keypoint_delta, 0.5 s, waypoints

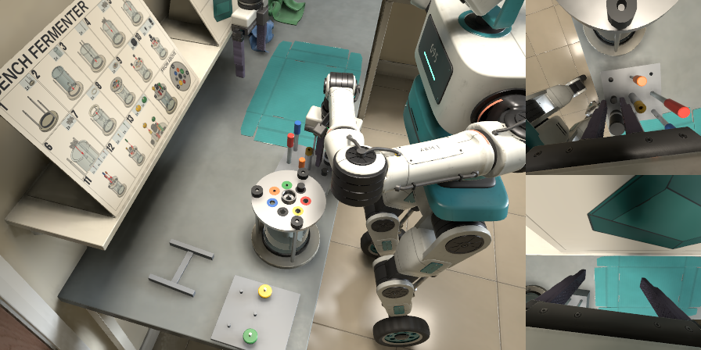R -31 741 1031, 0 100 0, 41 0 91, 128. L 172 873 754, 0 100 0, -92 0 40, 30. Base. Camera 973, 0 77 63, 100 0 0

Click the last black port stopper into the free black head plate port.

R500500500 L498528500 B500500500
